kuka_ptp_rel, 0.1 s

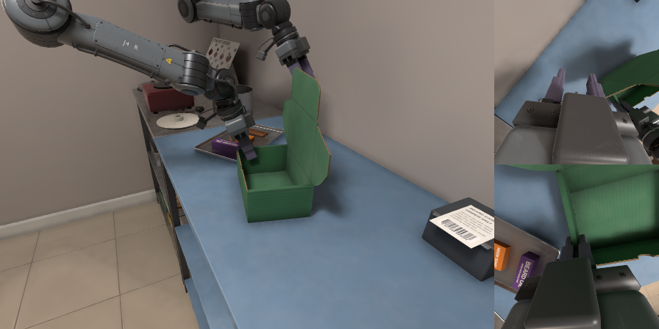R joints 22 2 -79 65 -17 -46 44, 326 138 68, 22 30 -93, 79 -61 0, 13. L joints -32 7 7 123 -1 -61 15, 352 340 234, 50 15 -85, 24 -97 -3, 44. Torso joints 743. Base. Camera 846 -349 425, -65 59 -48, 68 73 -2

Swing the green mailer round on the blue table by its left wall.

R: GRIP(29.8)
L: PTP_REL {A1 0.01, A2 -0.01, A3 0.05, A4 0.00, A5 -0.06, A6 0.00, A7 0.02}
